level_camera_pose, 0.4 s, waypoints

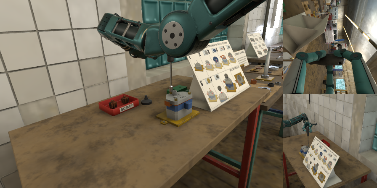R 101 55 690, 93 8 35, 26 -82 -52, 31, tips 0 -21 150, 18 11 150, -26 15 150. Base. Camera 346, -3 34 94, 100 8 0
R525514423593508535526418448031t500500500i500500500m500500500 B500500500

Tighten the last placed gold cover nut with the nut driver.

R525512422596509526522419446016t498511495i469495483m542484471
